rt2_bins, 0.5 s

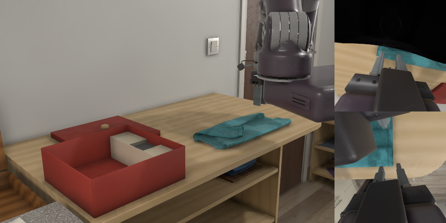R 402 -101 76, 9 9 -99, 48 -88 -4, 35. L 491 -34 77, -4 6 -100, -48 87 7, 34. Base. Camera -724 779 456, 91 -32 -28, -33 -94 -2

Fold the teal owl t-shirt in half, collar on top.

0 133 136 127 131 131 104 161 145 118 125 129 130 87 162 128 128 128
